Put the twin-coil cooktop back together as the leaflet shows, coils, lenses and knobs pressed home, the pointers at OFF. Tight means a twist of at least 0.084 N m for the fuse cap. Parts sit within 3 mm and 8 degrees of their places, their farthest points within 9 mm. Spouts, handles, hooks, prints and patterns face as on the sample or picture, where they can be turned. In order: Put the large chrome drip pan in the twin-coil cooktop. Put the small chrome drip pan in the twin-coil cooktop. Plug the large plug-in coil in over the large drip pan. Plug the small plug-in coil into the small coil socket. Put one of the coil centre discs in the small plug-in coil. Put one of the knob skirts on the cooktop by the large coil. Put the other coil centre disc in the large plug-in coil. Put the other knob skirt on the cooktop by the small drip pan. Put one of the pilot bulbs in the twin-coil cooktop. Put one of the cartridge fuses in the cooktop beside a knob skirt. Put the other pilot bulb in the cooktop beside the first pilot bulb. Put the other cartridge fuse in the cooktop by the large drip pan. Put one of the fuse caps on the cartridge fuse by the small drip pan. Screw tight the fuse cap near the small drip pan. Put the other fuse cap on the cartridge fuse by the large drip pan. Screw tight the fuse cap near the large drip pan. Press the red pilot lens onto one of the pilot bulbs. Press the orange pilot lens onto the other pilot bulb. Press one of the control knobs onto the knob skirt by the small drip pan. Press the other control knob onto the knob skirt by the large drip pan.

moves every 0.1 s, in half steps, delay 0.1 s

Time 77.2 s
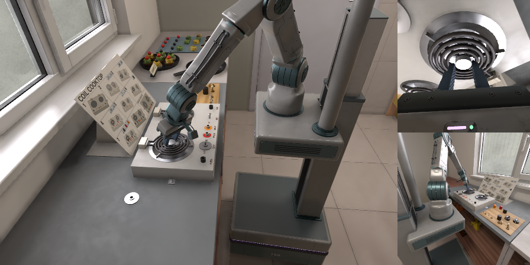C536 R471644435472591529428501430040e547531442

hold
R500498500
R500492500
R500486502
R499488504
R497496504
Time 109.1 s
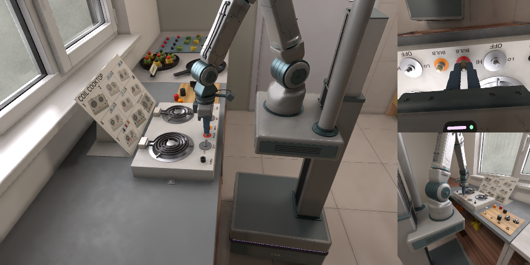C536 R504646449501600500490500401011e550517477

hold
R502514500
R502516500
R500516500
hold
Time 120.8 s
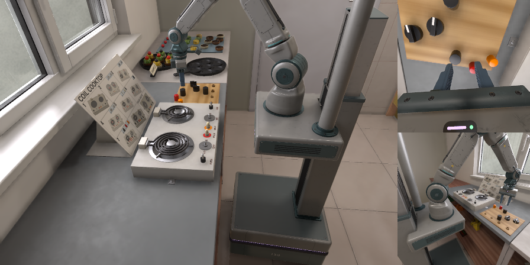C536 R475643547500600500515500401041e537527518

R496524509
R500510502
hold
R500500498
hold
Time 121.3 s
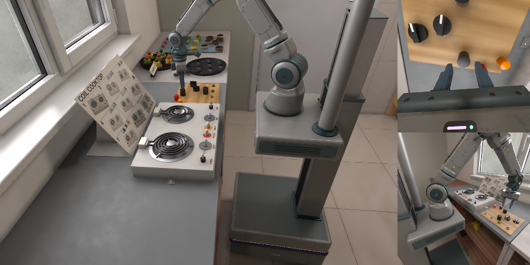C536 R474648549500600500515500401041e534531521

hold
R500514500
R500528500
R500534500
R500532502
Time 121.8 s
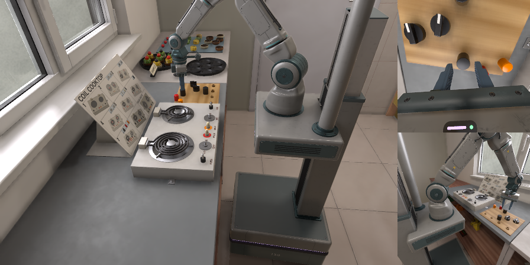C536 R474651549500600500515500401041e533532522

R500528502
R502524500
R500514500
R500506500
hold
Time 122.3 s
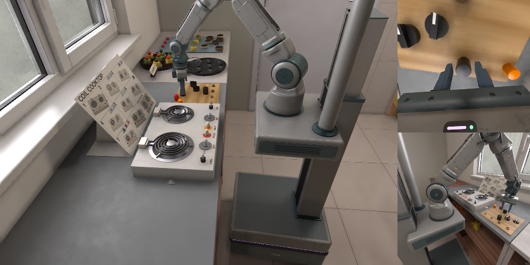C536 R474657549500600500516500401041e530535524

R502500500500500500483
hold
hold
hold
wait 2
R504478493500492498500
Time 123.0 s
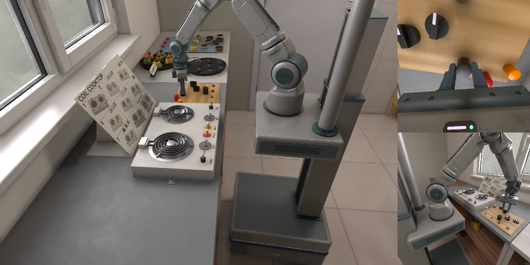C536 R474657549500600500515500401028e530535524

R512458482500480500500
R530450453500452500500
R549458426500422500500
R559462410500406500500
R564462405498402500500
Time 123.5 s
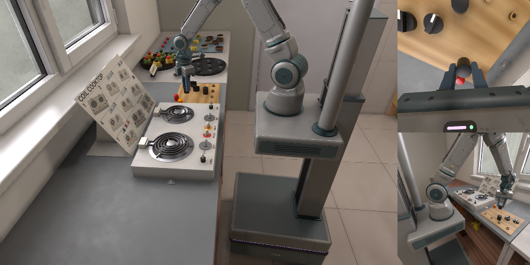C536 R481648538500600500555501416028e538527519

R564460405498400498500
R564462405500400498500
R564462405500400500500
R562462404498400500500
R559464408498402500500
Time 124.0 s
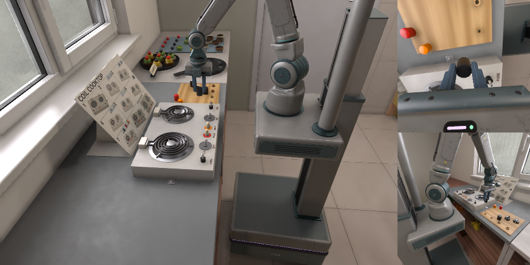C536 R498637513500600500600501492028e557516508

R556472415498412498500
R540496441498438498500
R521518465498464500500
R507520487498484500500
hold
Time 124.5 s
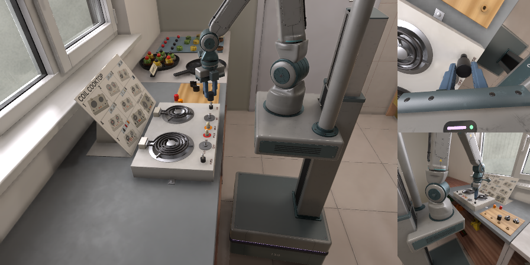C536 R509636497500600500587500549028e568511497

hold
hold
hold
hold
R500516500
R500532498
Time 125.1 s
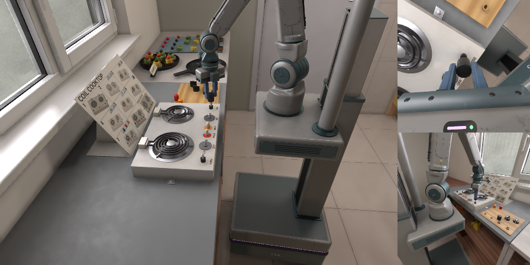C536 R509636497500600500587500549028e568512497

R498534498
R500524500
R502518500502500502500
R500514500
R500508500
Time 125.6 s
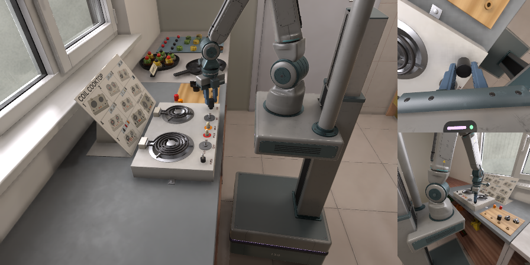C536 R509643497500600500587500549028e561513502

hold
hold
hold
R500504500
R500506500
R500500500
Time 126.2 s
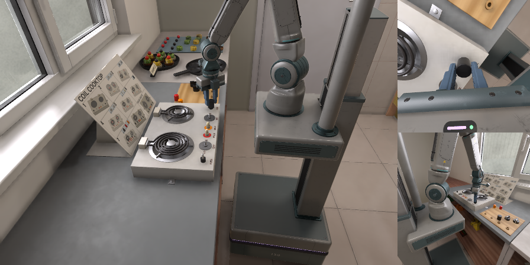C536 R509644497500600500587500549028e560514502

hold
hold
hold
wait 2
R500500500500534500500
R500500500500570500500
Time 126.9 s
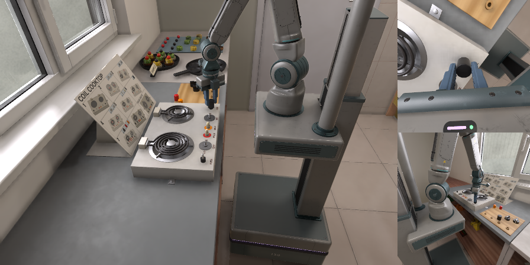C536 R509644497500600500588500547028e561514502

R500502500500594500500
R498502500500604500500
R498502500500610500500
R498502500500612500500
R498502500498612500500
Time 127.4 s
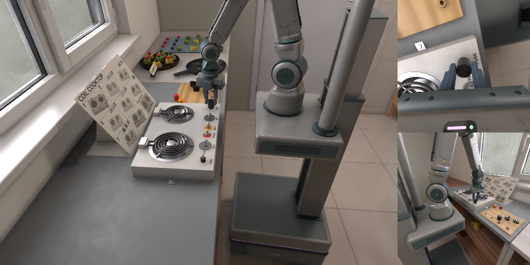C536 R509644497500600501592500460028e560513499

R498502500500610500500
R498502500500610500500
R498500500500612500500
R498500500500612500500
R498500500500612502500
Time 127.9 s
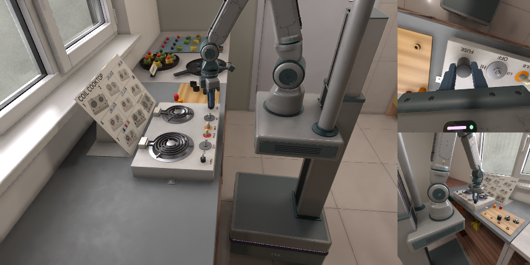C536 R509644497501600500515500401028e559513496

R498500500500612502500
R498500500500610500500
R498500500500610500500
R498500500500612500500
R498500500500612500500
